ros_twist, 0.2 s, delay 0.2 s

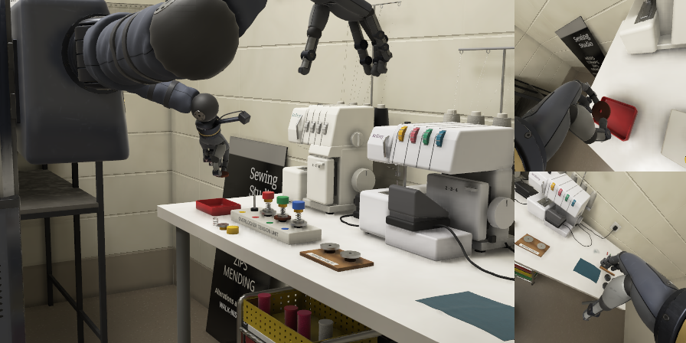R 380 -362 1138, 0 0 -100, 100 0 0, 96, tips 15 -12 123, 21 106 124, 4 106 125, -13 107 122, -28 104 102. L 518 465 842, 0 0 -100, -58 -81 0, 20, tips 17 -22 107, 17 -70 107, 6 -45 63, -10 -43 55, -22 -42 51. Base. Camera -169 -1252 1134, 42 90 -15, 91 -42 1

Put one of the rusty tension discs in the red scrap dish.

right_twist: {linear: {x: 0.000, y: 0.000, z: 0.000}, angular: {x: 0.00, y: 0.00, z: 0.00}}
right_gripper: {position: 0.096}
right_thumb: {thumb_x: 0.000, thumb_y: 0.000, thumb_z: 0.000}
right_index: {index_x: 0.000, index_y: 0.000, index_z: 0.000}
right_middle: {middle_x: 0.000, middle_y: 0.000, middle_z: 0.000}
right_ring: {ring_x: 0.000, ring_y: 0.000, ring_z: 0.000}
right_little: {little_x: 0.000, little_y: 0.000, little_z: 0.000}
left_twist: {linear: {x: -0.004, y: 0.016, z: -0.121}, angular: {x: 0.00, y: -0.01, z: 0.15}}
left_gripper: {position: 0.005}
left_thumb: {thumb_x: 0.000, thumb_y: 0.000, thumb_z: 0.000}
left_index: {index_x: 0.000, index_y: 0.000, index_z: 0.000}
left_middle: {middle_x: 0.000, middle_y: 0.000, middle_z: 0.000}
left_ring: {ring_x: 0.000, ring_y: 0.000, ring_z: 0.000}
left_little: {little_x: 0.000, little_y: 0.000, little_z: 0.000}
cmd_vel: {linear: {x: 0.000, y: 0.000}, angular: {z: 0.00}}
